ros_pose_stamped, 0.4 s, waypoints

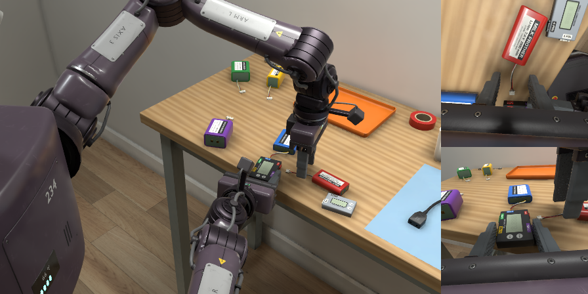R 420 385 15, 31 93 -20, 95 -31 0, 53. L 510 395 33, 0 0 -100, -34 -94 0, 42. Camera 424 -413 668, -10 80 -59, 99 11 -2
right_pose: {position: {x: 0.4199, y: 0.3854, z: 0.0146}, orientation: {x: -0.629, y: -0.454, z: -0.511, w: 0.370}}
right_gripper: {position: 0.0534}
left_pose: {position: {x: 0.5101, y: 0.3952, z: 0.0327}, orientation: {x: 0.985, y: -0.174, z: 0.003, w: 0.002}}
left_gripper: {position: 0.0418}

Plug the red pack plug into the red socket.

right_pose: {position: {x: 0.4202, y: 0.3853, z: 0.0145}, orientation: {x: -0.629, y: -0.453, z: -0.511, w: 0.371}}
right_gripper: {position: 0.0374}
left_pose: {position: {x: 0.4861, y: 0.4067, z: 0.0217}, orientation: {x: 0.994, y: -0.105, z: 0.000, w: 0.002}}
left_gripper: {position: 0.0141}
